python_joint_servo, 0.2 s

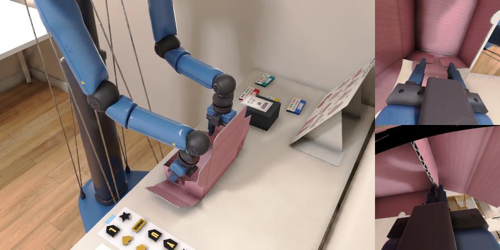R joints -12 12 68 6 -104 12, 399 -126 38, -41 1 -91, 0 -100 -1, 6. L joints -17 5 90 0 -96 -73, 441 101 82, -2 0 -100, -100 1 2, 56. Torso joints 811. Base. Camera 893 -769 937, -43 64 -64, 83 56 0
right.servo_j([-0.209, 0.216, 1.194, 0.097, -1.823, 0.216])
right.gripper.move(0.006)
left.servo_j([-0.302, 0.079, 1.569, 0.006, -1.674, -1.279])
left.gripper.move(0.056)
torso.move(0.811)
base.move(0.000, 0.000, 0.000)

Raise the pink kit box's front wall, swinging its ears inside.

right.servo_j([-0.212, 0.207, 1.197, 0.092, -1.806, 0.217])
right.gripper.move(0.023)
left.servo_j([-0.302, 0.072, 1.552, 0.004, -1.646, -1.277])
torso.move(0.810)
